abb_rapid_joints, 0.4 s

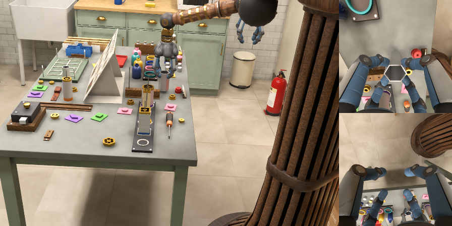R joints 68 80 -88 129 83 -98 -29, 526 -302 307, 0 0 -100, 0 100 0, 69, tips 0 -45 179, 44 0 179, 0 44 179, -44 0 179. L joints -52 82 110 79 -85 -69 61, 747 66 107, 0 0 -100, 0 -100 0, 46, tips 0 32 178, 33 0 178, 0 -33 178, -32 1 178. Torso joints 519. Base. Camera -679 1238 872, 67 -57 -48, -62 -78 6
T_ROB_R: MoveAbsJ [68.2,79.6,-87.5,129.4,83.2,-98.5,-29.5], vmax, fine, tool0;
T_ROB_R: g_MoveTo 69.2;
T_ROB_R: Set_thumb [0.0,-44.5,179.2];
T_ROB_R: Set_index [44.4,0.0,178.8];
T_ROB_R: Set_middle [0.0,44.3,178.7];
T_ROB_R: Set_ring [-44.3,0.0,178.8];
T_ROB_L: MoveAbsJ [-51.9,82.2,109.6,79.0,-85.3,-69.0,60.9], vmax, fine, tool0;
T_ROB_L: g_MoveTo 45.5;
T_ROB_L: Set_thumb [0.0,32.5,177.9];
T_ROB_L: Set_index [32.9,-0.2,177.7];
T_ROB_L: Set_middle [0.1,-32.7,177.6];
T_ROB_L: Set_ring [-32.2,0.5,177.8];
Set_torso [518.6];
Set_base [0.0,0.0,0.0];

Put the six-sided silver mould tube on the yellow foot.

T_ROB_R: MoveAbsJ [68.1,79.6,-87.4,129.5,83.3,-98.5,-29.4], vmax, fine, tool0;
T_ROB_R: g_MoveTo 69.0;
T_ROB_R: Set_index [44.5,0.0,179.1];
T_ROB_R: Set_middle [0.0,45.0,179.0];
T_ROB_R: Set_ring [-45.0,0.0,179.1];
T_ROB_L: MoveAbsJ [-54.4,88.9,106.8,90.9,-88.0,-73.1,54.0], vmax, fine, tool0;
T_ROB_L: g_MoveTo 30.7;
T_ROB_L: Set_thumb [0.0,21.2,172.6];
T_ROB_L: Set_index [15.8,0.0,169.6];
T_ROB_L: Set_middle [0.0,-15.8,169.6];
T_ROB_L: Set_ring [-15.2,0.1,169.6];
Set_torso [517.7];
